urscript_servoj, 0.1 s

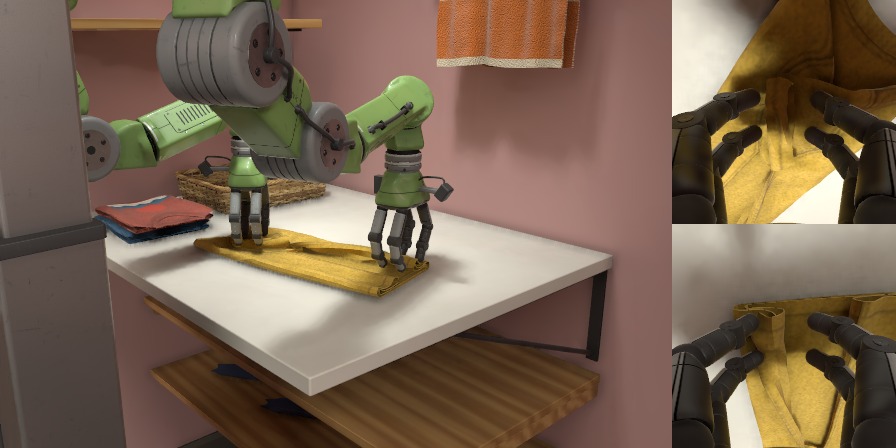R joints -17 -12 52 59 137 123 -34, 469 -75 829, 0 0 -100, -99 -16 0, 40, tips 19 -28 147, 18 28 147, -18 28 147, -18 -27 147. L joints -1 -32 41 98 129 136 -7, 358 195 836, 1 1 -100, 73 68 1, 41, tips 18 29 147, 18 -28 146, -18 -28 146, -18 28 146. Torso joints 751. Base. Camera -351 -797 1193, 66 70 -27, 73 -68 -1
servoj([-0.3051, -0.2118, 0.9105, 1.0339, 2.3923, 2.1527, -0.6008]) # right
rq_move(175) # right
set_thumb([0.019, -0.028, 0.147]) # right
set_index([0.018, 0.028, 0.147]) # right
set_middle([-0.018, 0.028, 0.147]) # right
set_ring([-0.018, -0.027, 0.147]) # right
servoj([-0.0175, -0.5577, 0.7146, 1.7094, 2.2458, 2.3653, -0.1168]) # left
rq_move(172) # left
set_thumb([0.018, 0.029, 0.147]) # left
set_index([0.018, -0.028, 0.146]) # left
set_middle([-0.018, -0.028, 0.146]) # left
set_ring([-0.018, 0.028, 0.146]) # left
set_torso([0.751])
set_base([0.000, 0.000, 0.0000])

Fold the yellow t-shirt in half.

servoj([-0.3058, -0.2208, 0.9154, 1.0401, 2.3901, 2.1569, -0.6023]) # right
rq_move(150) # right
set_thumb([0.019, -0.034, 0.147]) # right
set_index([0.018, 0.034, 0.147]) # right
set_middle([-0.018, 0.033, 0.147]) # right
set_ring([-0.018, -0.034, 0.147]) # right
servoj([-0.0254, -0.5645, 0.7186, 1.7156, 2.2411, 2.3725, -0.1145]) # left
rq_move(151) # left
set_thumb([0.018, 0.034, 0.146]) # left
set_index([0.018, -0.033, 0.146]) # left
set_middle([-0.018, -0.033, 0.146]) # left
set_ring([-0.018, 0.034, 0.146]) # left
